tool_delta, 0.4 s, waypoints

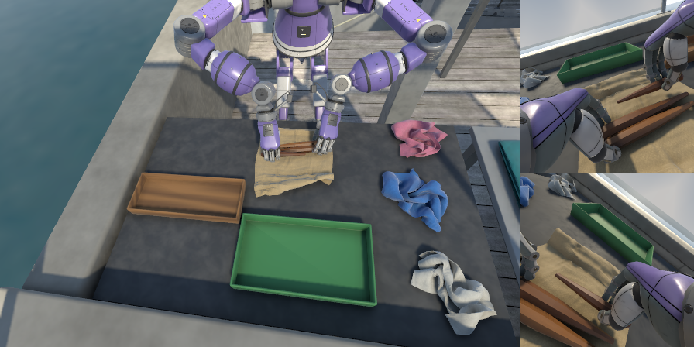R -29 800 578, 3 100 6, 2 6 -100, 15, tips 15 33 124, 21 63 125, 4 63 125, -12 62 122. L 119 822 623, -32 95 -1, 3 2 100, 44, tips 15 -17 125, 21 -76 125, 4 -77 125, -13 -76 122. Base. Camera 1647, -9 85 52, 99 11 0

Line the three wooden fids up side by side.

R497511525502499500485t500511497i500493498m500497499r500499500 L500500500500500500496t499497499i500501500m500500500r500500500 B500500500
